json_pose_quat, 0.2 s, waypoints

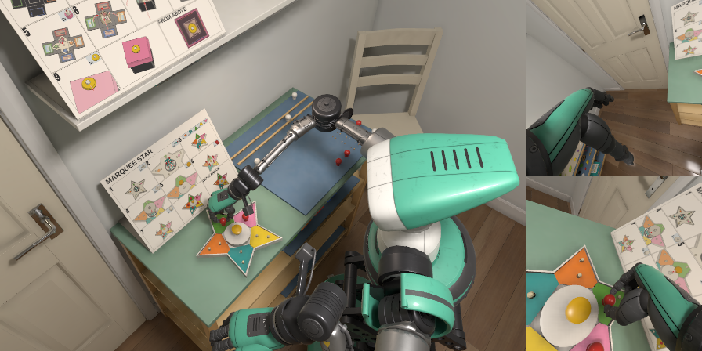R 599 -86 44, 1 -2 -100, 94 33 0, 12, tips 15 27 125, 16 61 126, 6 45 62, -10 43 56, -22 42 51. L 381 371 427, 0 0 -100, -99 -16 0, 96, tips 15 12 123, 21 -106 124, 4 -106 125, -13 -107 122, -28 -104 102. Base. Camera 317 569 1158, 13 -61 -78, -98 -20 0
{"right": {"position": [0.599, -0.086, 0.044], "rotation": [0.007, 0.580, 0.815, -0.004], "gripper": 0.012, "thumb": [0.015, 0.027, 0.125], "index": [0.016, 0.061, 0.126], "middle": [0.006, 0.045, 0.062], "ring": [-0.010, 0.043, 0.056], "little": [-0.022, 0.042, 0.051]}, "left": {"position": [0.381, 0.371, 0.427], "rotation": [0.001, 0.763, -0.647, 0.001], "gripper": 0.096, "thumb": [0.015, 0.012, 0.123], "index": [0.021, -0.106, 0.124], "middle": [0.004, -0.106, 0.125], "ring": [-0.013, -0.107, 0.122], "little": [-0.028, -0.104, 0.102]}, "base": [0.000, 0.000, 0.000]}

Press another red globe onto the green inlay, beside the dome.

{"right": {"position": [0.598, -0.086, 0.046], "rotation": [0.006, 0.580, 0.815, -0.005], "gripper": 0.013, "thumb": [0.015, 0.026, 0.125], "index": [0.016, 0.063, 0.126], "middle": [0.006, 0.045, 0.063], "little": [-0.021, 0.042, 0.051]}}
